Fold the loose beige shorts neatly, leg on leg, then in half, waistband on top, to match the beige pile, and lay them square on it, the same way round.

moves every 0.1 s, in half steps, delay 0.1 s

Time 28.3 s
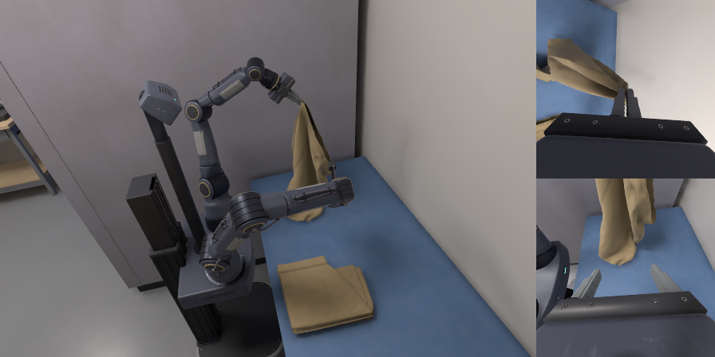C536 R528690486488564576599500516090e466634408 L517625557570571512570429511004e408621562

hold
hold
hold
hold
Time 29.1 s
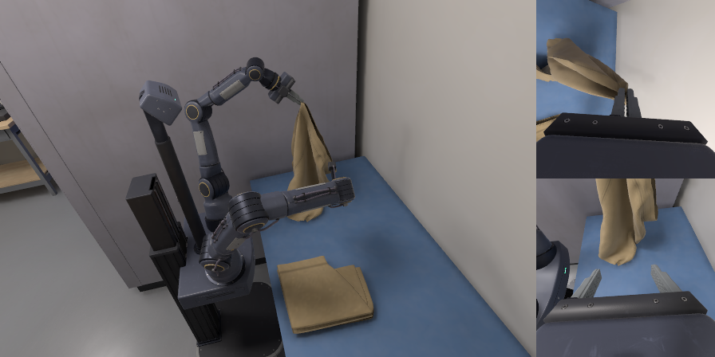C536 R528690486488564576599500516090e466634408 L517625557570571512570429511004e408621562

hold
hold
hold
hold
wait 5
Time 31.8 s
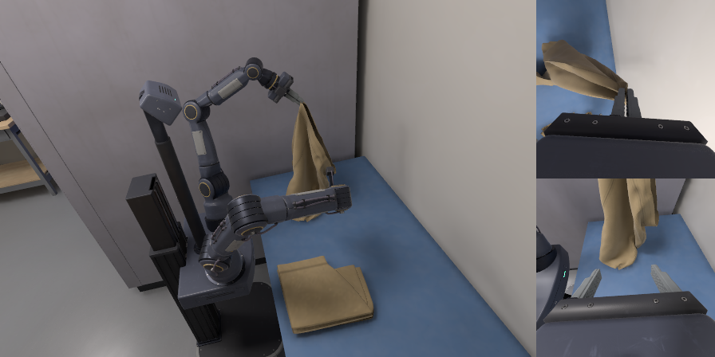C536 R526692487488558580599498515090e466634406 L517625555573568498568427493004e405621564

R487508502511500500500 L496496493506528494500
R487508502510500498500 L496496493507528496500
R487508502508500500500 L494496494506528497500
R489508503510502501500 L496496493504528496500
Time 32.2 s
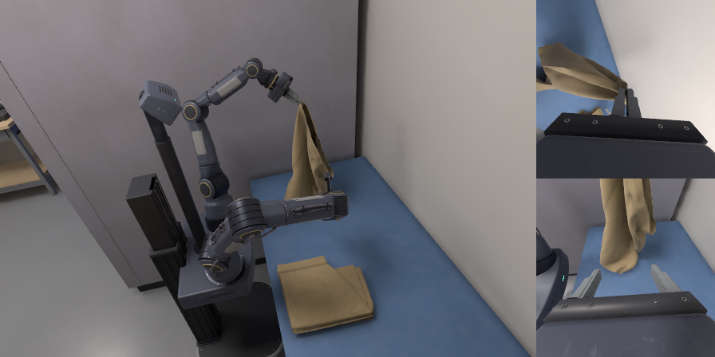C536 R523694487489552585599497515090e465635403 L516625554573567486563426476004e403622564

R489508503511502500500 L496498493504528496500
R487508502510500498500 L494498494504528496500
R487506502508500500500 L494496494504528496500
R489506503510500501500 L496496493506528494500
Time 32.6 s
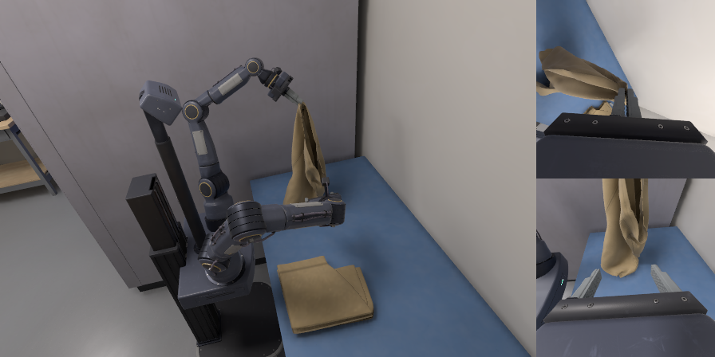C536 R521696488490546588599496514090e465636401 L516625553571566474555426462004e404622564

R489508503510500498500 L494498492507526496500
R487508502510502498500 L493498493506528497500
R487506502508502500500 L493498496506528497500
R487508502510500501500 L494498494504528496500
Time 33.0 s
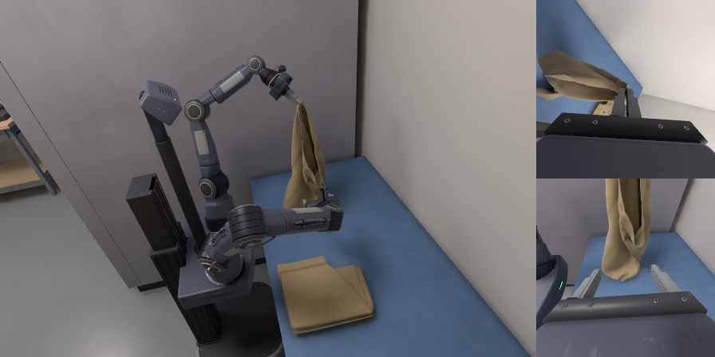C536 R519698488491540591599495513090e465637399 L515625551566565463544426449004e406621563

R489508503511500500500 L494498494504526496500
R490508502510500498500 L493498493504528496500
R487506502508502500500 L493496493504528496500
R487506502508502500500 L494498494506528497500
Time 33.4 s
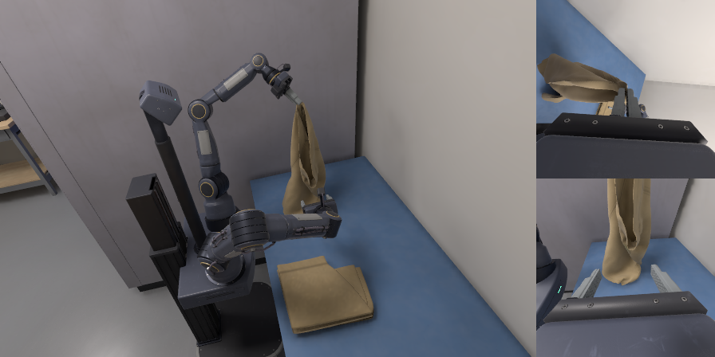C536 R517699489491533594599493512090e467639397 L514625550560565452530427439004e411621562

R487508502511500500500 L493498496506528497500
R490508502511500500500 L491498494504528496500
R487508502508500500500 L491498494506528494500
R487506502508502500500 L491498494506528494500
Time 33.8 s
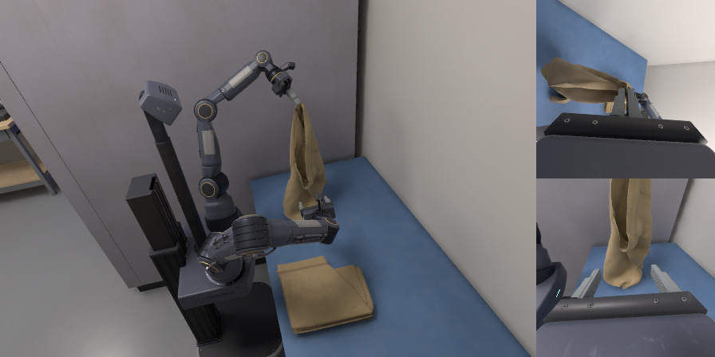C536 R515701489492526596599493511090e468642395 L513625549551565444515429431004e417621561

R487506502510502498500 L493498496506528497500
R489508503511500500500 L493498496506526497500
R492506500508500500500 L493500496503522497500
R492504500506500500500 L494498497503516497500
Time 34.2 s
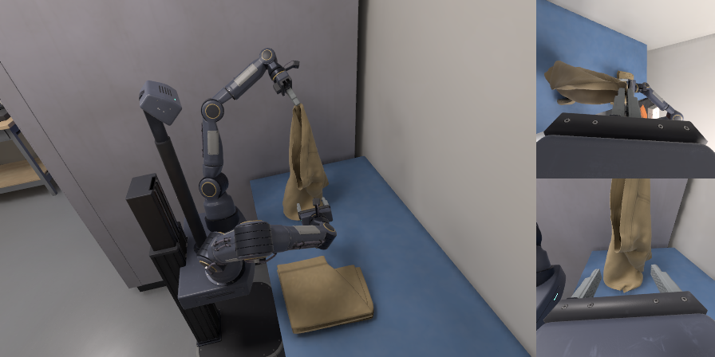C536 R513703490493520598599492509090e469645392 L512625549541567438499432427004e423622561

L494498500501510499500
hold
hold
hold
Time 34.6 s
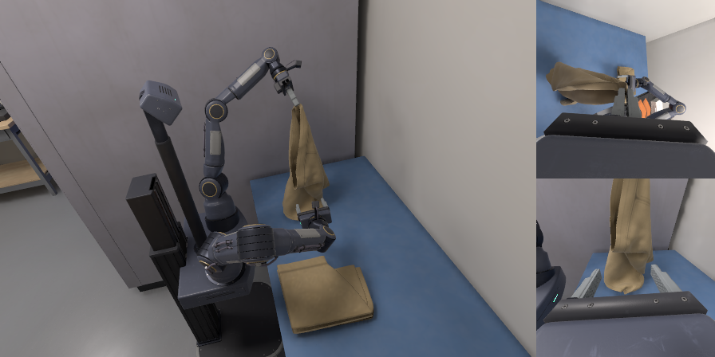C536 R513704490493517598599491509090e470646391 L512625548536567435492433426004e426623561

hold
hold
hold
hold
hold
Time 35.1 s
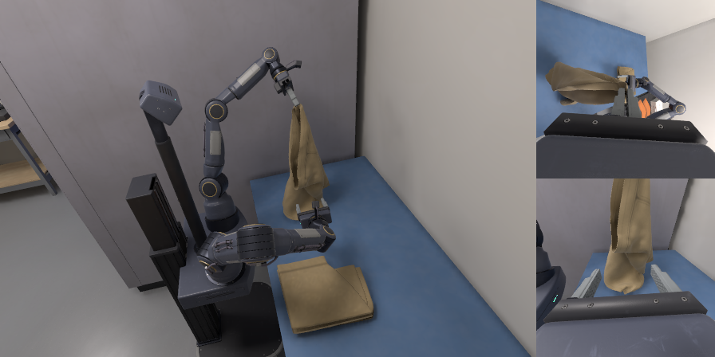C536 R513704490493517598599491509090e470646391 L512625548536567435493433426004e426623561

hold
hold
hold
hold
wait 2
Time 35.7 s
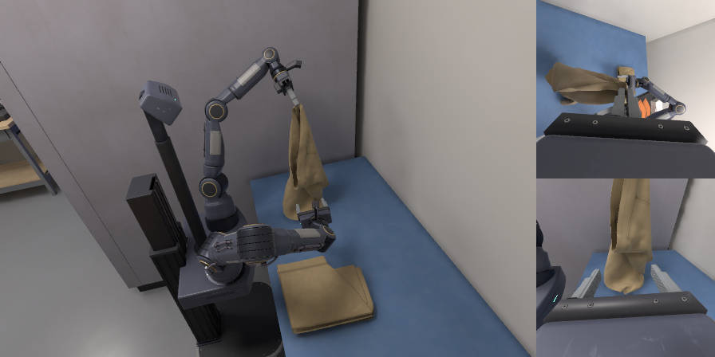C536 R513704490493517598599491509090e470646391 L512625548536567435493433426004e426623561

hold
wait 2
R493498510500508500500
R488500519499516499497
R479498527496524499500
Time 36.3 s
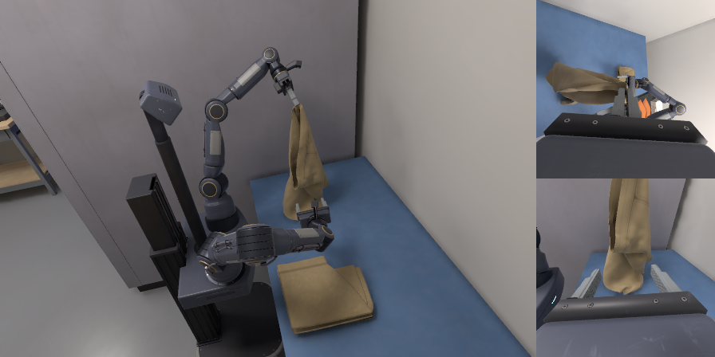C536 R512704492498518598600491504090e468645391 L512625548536567435493433426004e426623561

R476500533496530499500e479490490
R475500537496532499500
R476502533496530499497 L499498499
R482502521496520499500e502528472
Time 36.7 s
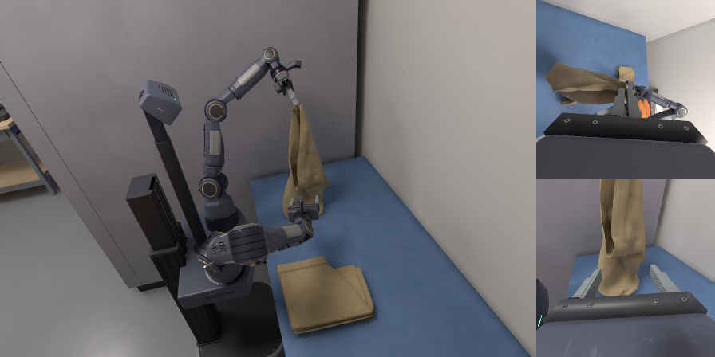C536 R508704499517520596598490485084e465644390 L512625548536567435493433426004e426622561

R490502507e511552455
Re516566449
Re516568452
Re516568457
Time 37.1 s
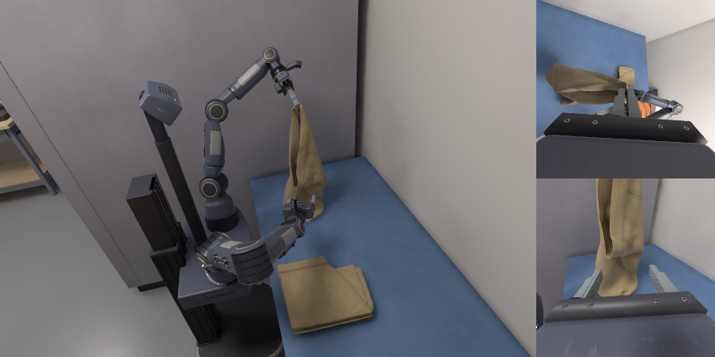C536 R506704500523522595597490479084e467653382 L512625548536567435493433426004e427623561

Re512560467
Re511550477
Re508538483
Re507530487
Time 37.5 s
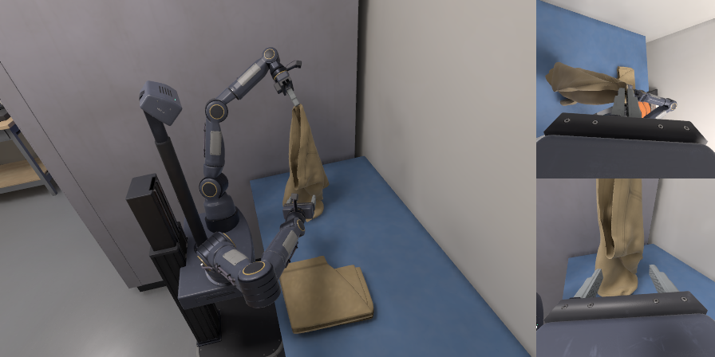C536 R506704500523522595597490479084e469665375 L512625548536567435493433426004e427623561

R499498499e504522490
R496498501e507524493
R487500516497512500500e527564493
R479502530494526500496e558616503
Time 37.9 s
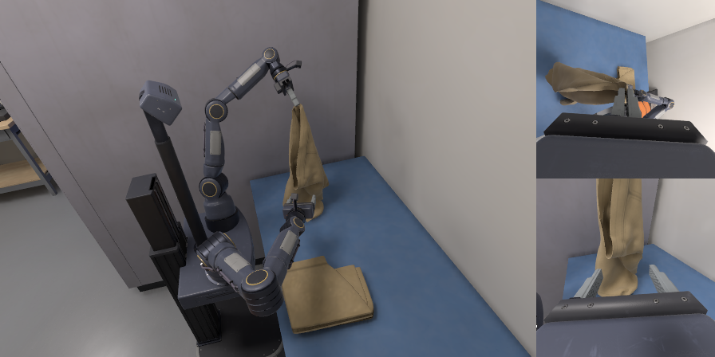C536 R506704501524522595597490478084e471671372 L512625548536567435493433426004e426622561

R475500534496532499500
R472500534496534499494
R475502534493534499500
R475502534493534499497e589512618
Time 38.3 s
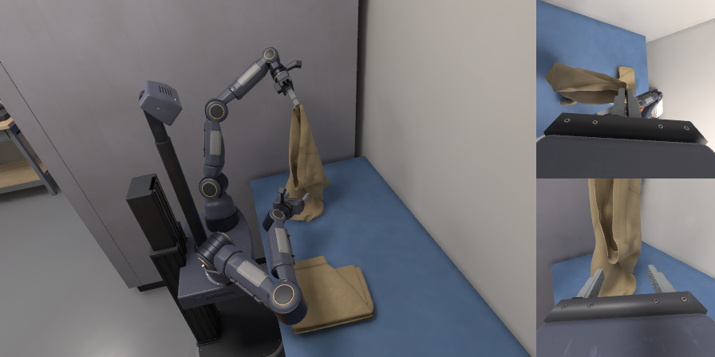C536 R501705508544525586590488457078e485694378 L512625548536567435493433426004e426623561

R474502533494536497500e587490640
R471500533496536499500e576468660
R476500527496528499500e548462639
R483500520496520499500e527472604
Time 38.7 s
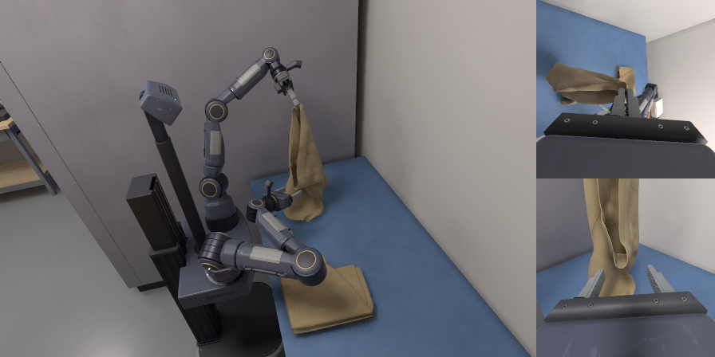C536 R496705516565527571576486436076e505691412 L512625548536567435493433426004e426622561

R492500509496514499500
R496500501
hold
hold
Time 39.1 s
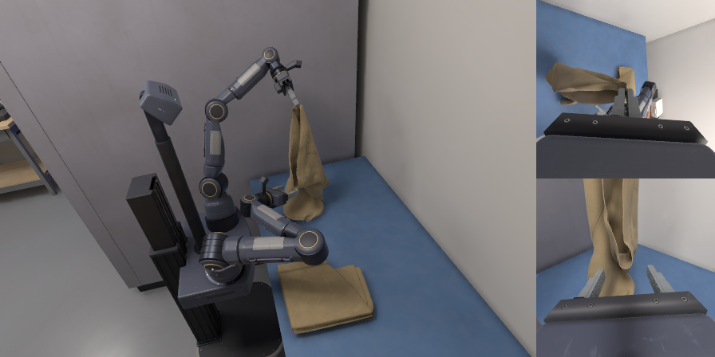C536 R495705517569528567572484432076e507689420 L512625548536567435493433426004e426623561

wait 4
R503500503500500500496
R509504508500500500491
R516508515
R520508520500500500492
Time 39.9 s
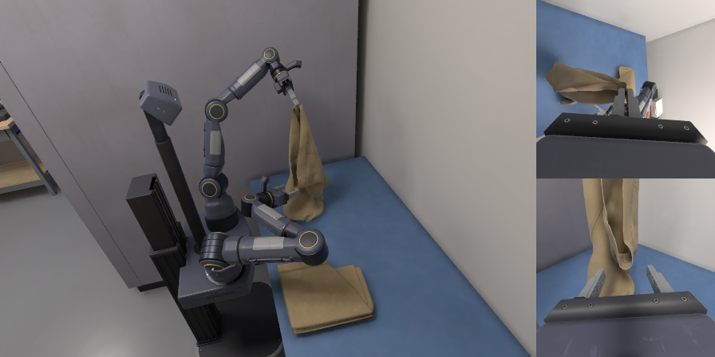C536 R496706518569528567572484432067e507689421 L512625548536567435493433426004e426623561

R523508522
R522508524500500500494e506518503
R522510524
R521510521500500500497
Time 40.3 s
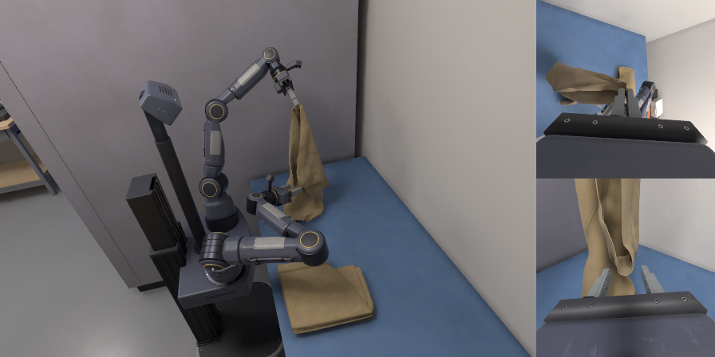C536 R501708523569528567572484432055e507691421 L512625548536567435493433426004e426623561

R517506517
R511506511
hold
R500498500
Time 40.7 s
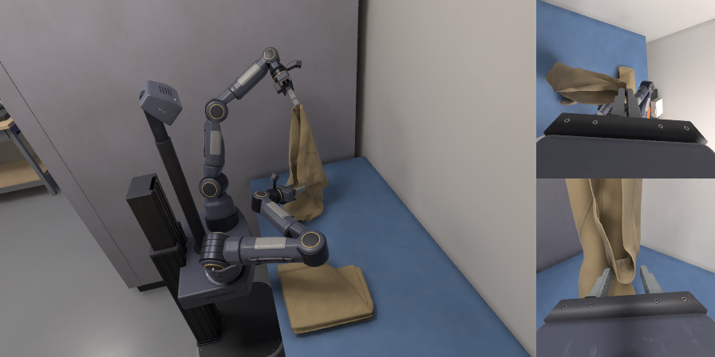C536 R505710527569528566572484432052e508693423 L512625548536567435493433426004e426623561

R499498499
R499498499501500499490
hold
hold
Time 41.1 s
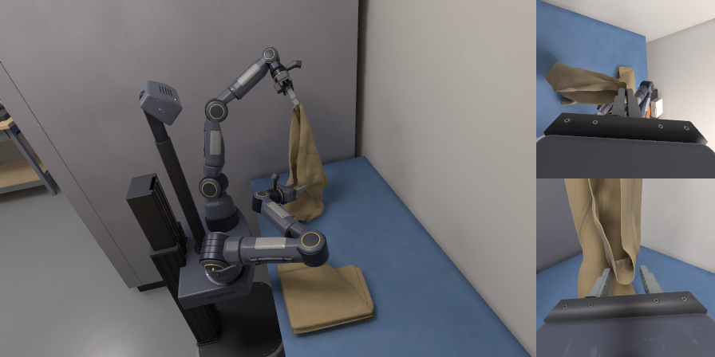C536 R505710527569528567572484432052e508693423 L512625548536567435493433426004e426623561

hold
hold
hold
R499498499500500500489
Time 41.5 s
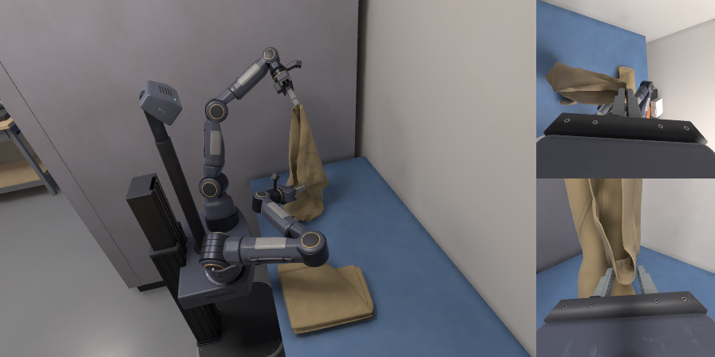C536 R505710527569528567572484432042e508693423 L512625548536567435493433426004e426623561

hold
hold
hold
R499500499500500500490
hold
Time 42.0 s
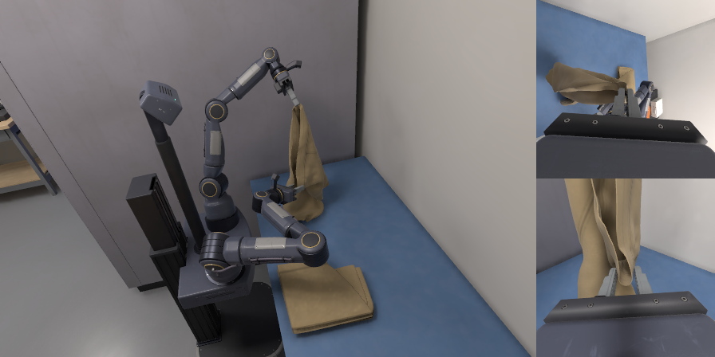C536 R505710527569528567572484432024e508693422 L512625548536567435493433426004e426623561

hold
hold
R497498500500500500490
hold
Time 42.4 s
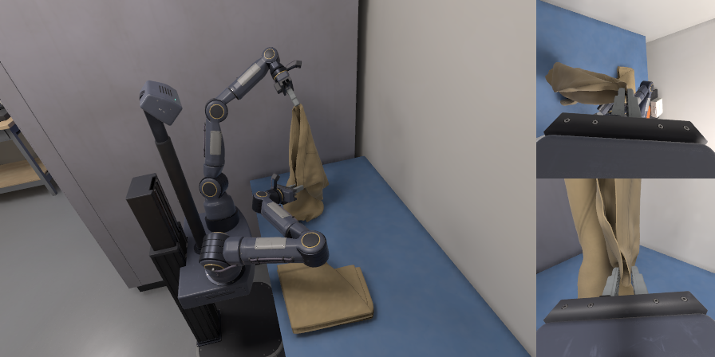C536 R505710527569528567572484432014e508693422 L512625548536567435493433426004e426623561

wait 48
R497498497500500500495
R497498497500500500495
R499498499500500500495
hold
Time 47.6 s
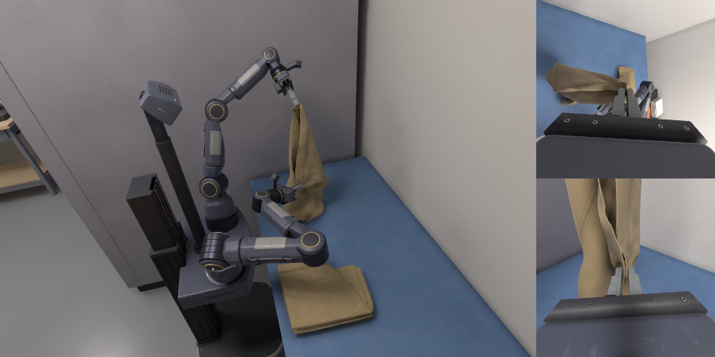C536 R505710527569528567572484432004e508693423 L512625548536567435493433426004e426623561

hold
hold
hold
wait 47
Re499484496
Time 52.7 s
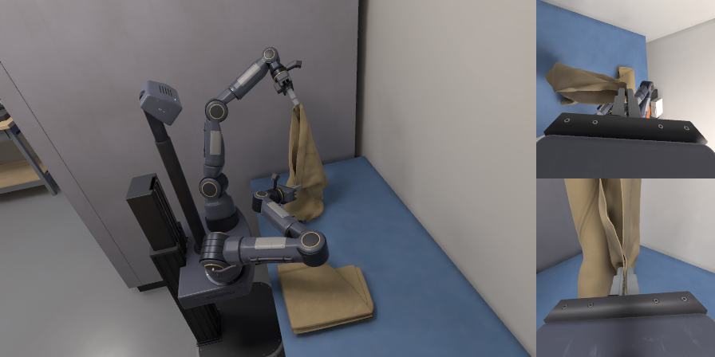C536 R505710527569528567572484432004e508693423 L512625548536567435493433426004e426623561

Re491442494
Re483408497
Re476400502
Re469398506
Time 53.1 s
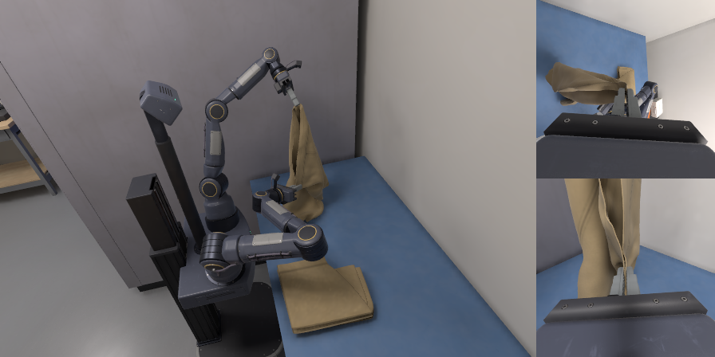C536 R505710527569528567572484432004e504677423 L512625548536567435493433426004e426622561

Re463402509
Re459406513
Re455412518
Re454420522
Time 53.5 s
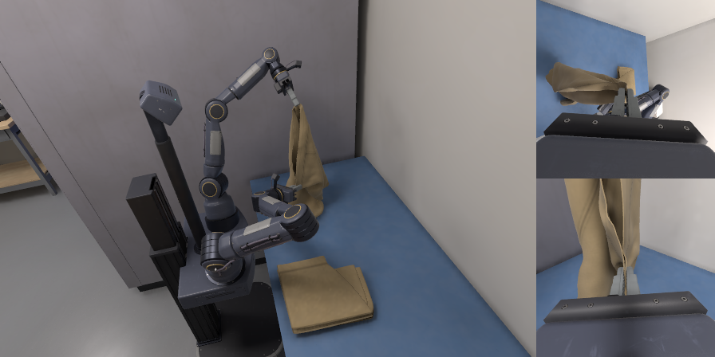C536 R505710527569528567572484432004e499662425 L512625548536567435493433426004e426623561

Re451426525
Re449432526
Re448438528
Re448444530
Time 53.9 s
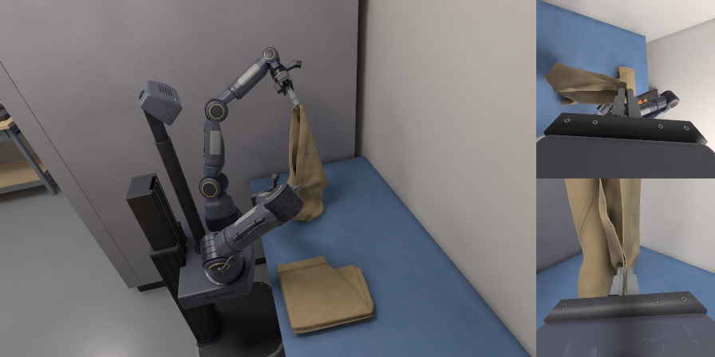C536 R505710527569528567572484432004e488646430 L512625548536567435493433426004e426623561

Re448450530
Re448454530
R497500497e449460532
Re451464533
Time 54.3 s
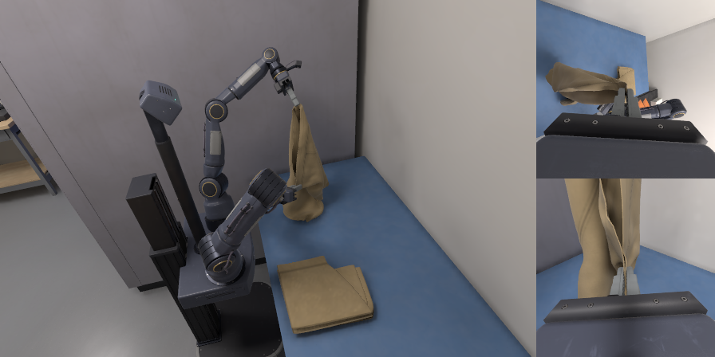C536 R505710527569528567572484432004e478635437 L512625548536567435493433426004e426623561

Re452470532
Re452472532
Re452476532
Re452478532
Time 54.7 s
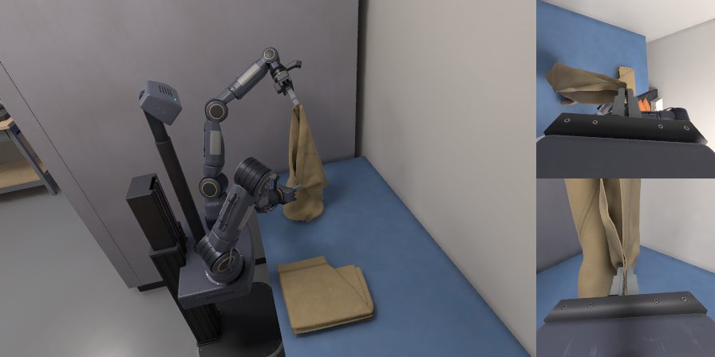C536 R505710527569528567572484432004e468629443 L512625548536567435493433426004e426623561

Re454482533
Re452484535
Re452486535
Re452490535
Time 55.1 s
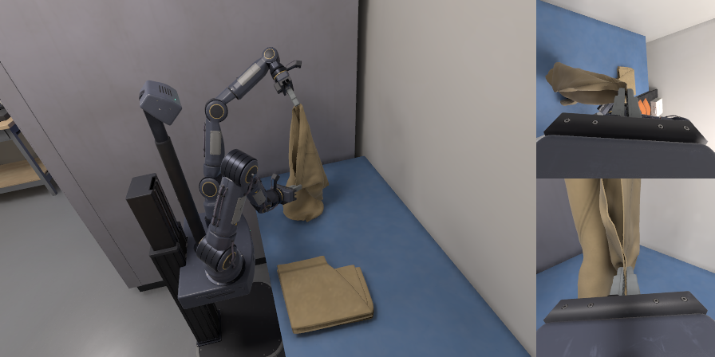C536 R505710527569528567572484432004e458625450 L512625548536567435493433426004e426623561

Re454492536
Re452494537
Re451496539
R501492493496500499500e461494517 L499498501500494500500
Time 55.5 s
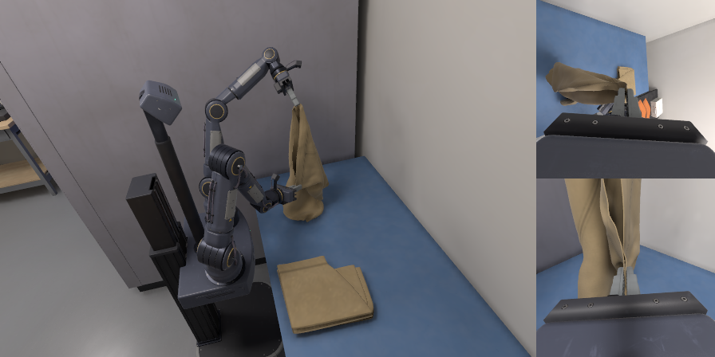C536 R505710527569528567572485432004e445623460 L512625548536567435493433426004e426623561

R505484486491500497500e473490488 L499498507499488501500
R511472477484498496500 L499498513496478504500
R515464470479498493500 L500500520494470506500
R518456464474498492500 L502500524496466504500
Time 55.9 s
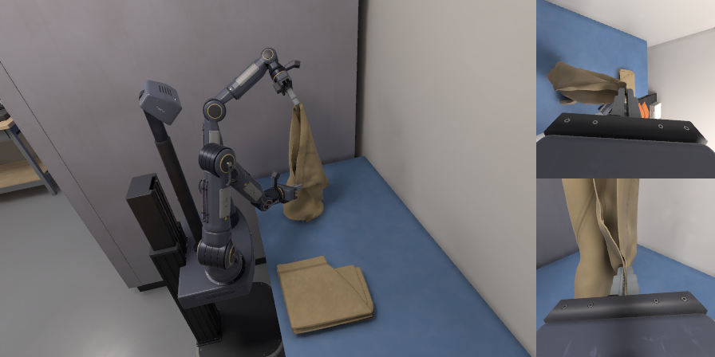C536 R507706524569532565572477435004e439620453 L512625551542567438503431427004e422622561

R518452464474498492500 L503502525496466504500
R519448466473498493500 L503500525494464506500
R519450466473500493500 L503500523494464506500
R519448466474500492500 L503498523493464504500
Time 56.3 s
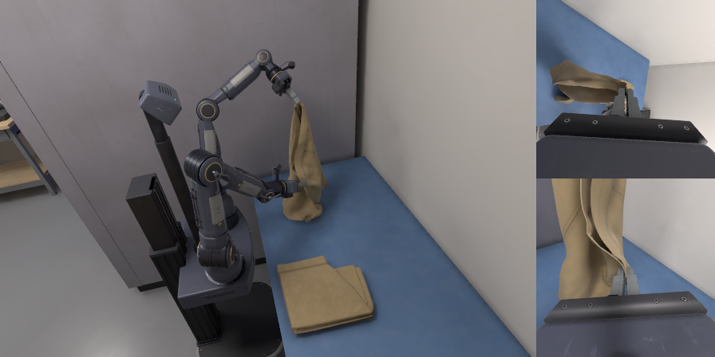C536 R511698517570539560572464440004e433617443 L513626556552567447521429432004e417621562

R522446466474498492500 L503498523493466504500
R524442464474498492500 L506496523494466503500
R524440464476498493500 L507496521494466500500
R524436464476500493500 L507494521493466499500
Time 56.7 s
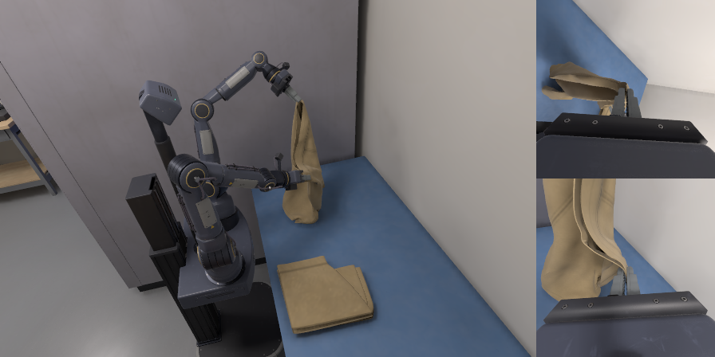C536 R515687510571547553570450450004e422617438 L515626561562566458539428443004e412621562

R526432461474500492500 L506492523491468497500
R526430461474500492500 L509492523491468497500
R528430463474500492500 L509494520493466499500
R528428466474500492500 L509494520493466499500
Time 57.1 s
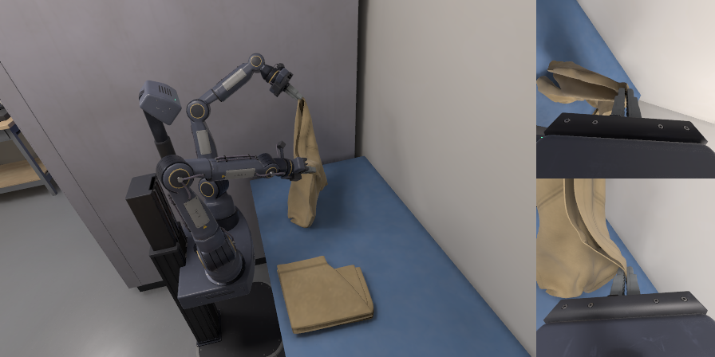C536 R520673503573552545568438461004e413618441 L517625566571564470550424458004e407621563

R526430467476498493500 L506494517494468497500
R524428470476498493500 L506494517494468497500
R524426473474500492500 L504494513493468496500
R522426477473500490500 L504496513493470496500
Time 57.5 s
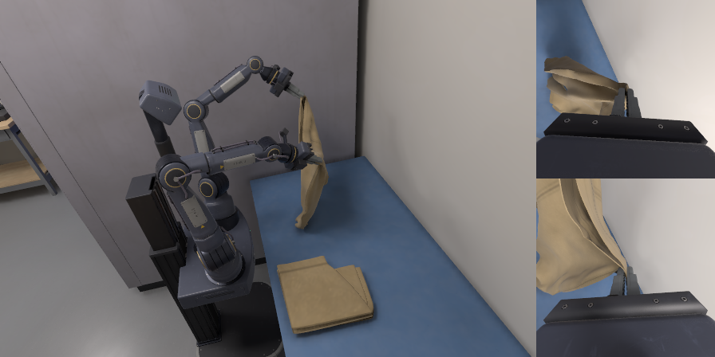C536 R527656496575557535565428476004e411618445 L520624570578562487558422477004e404622564

R520426480474498492500 L504496513493472496500
R520426480474498492500 L504496510493474496500
R521424481473498490500 L503496508493474496500
R520424483473498490500 L502496510493474496500
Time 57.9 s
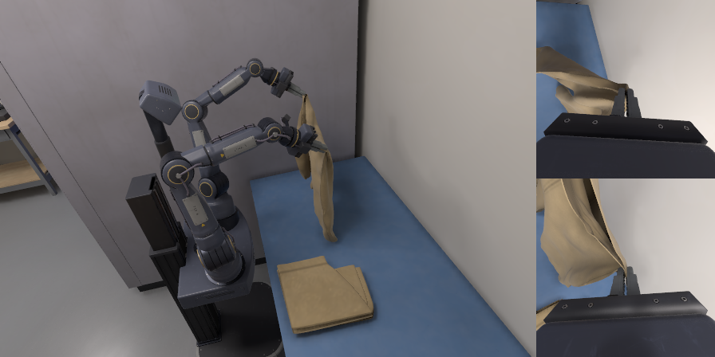C536 R532641492578558524561422491004e415618448 L521624573581559499559420493004e403622565

R518422484474498492500e527504532 L502496510493472496500
R515432487477498492500e526504531 L502496507496476496500
R511448491482500493500 L500498503497482497500
R506470494490500496500 L499498501499490499500
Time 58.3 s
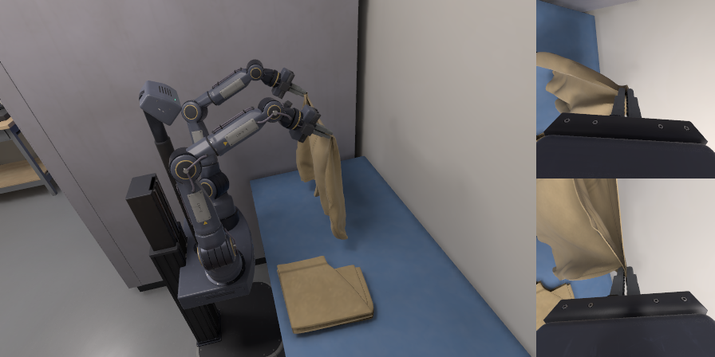C536 R535628490580558516558419505004e419619453 L522624575581558510557418506003e403622565

hold
R499496496 L497498500500498500500
hold
hold
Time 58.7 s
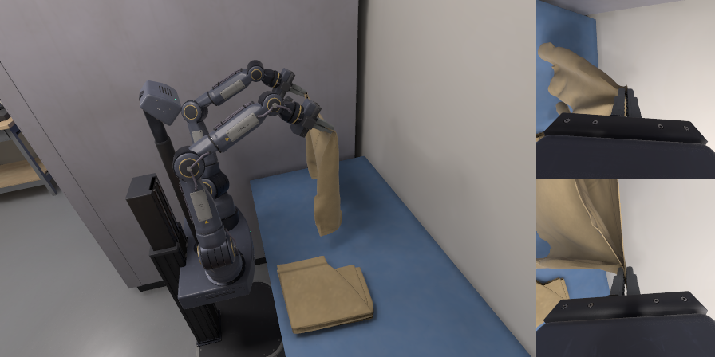C536 R536625489581557513557418509004e421619454 L522624575581557513557418509004e403622565

hold
hold
hold
hold
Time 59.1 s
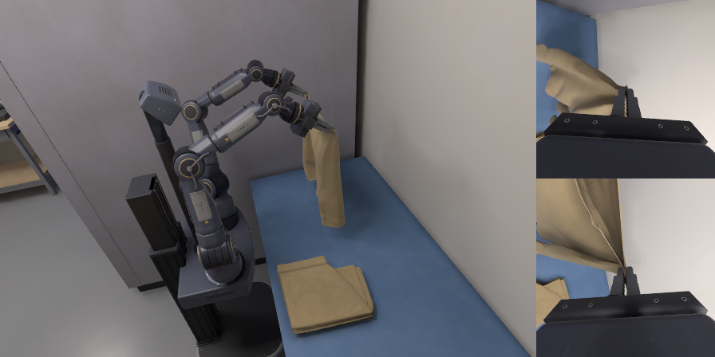C536 R536624489581557513556418509004e421619454 L522624575581557513557418509004e403622565

hold
hold
hold
hold
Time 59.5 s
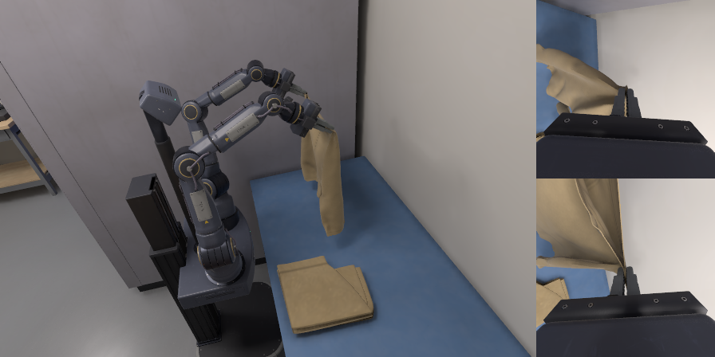C536 R536624489581557513556418509004e421619454 L522624575581557513557418509004e403622565

hold
hold
hold
hold
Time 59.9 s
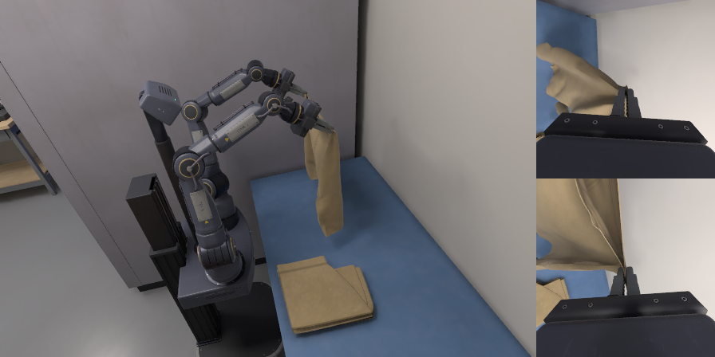C536 R536624489581557513556418509004e421619454 L522624575581557513557418509004e403622565

hold
hold
hold
hold
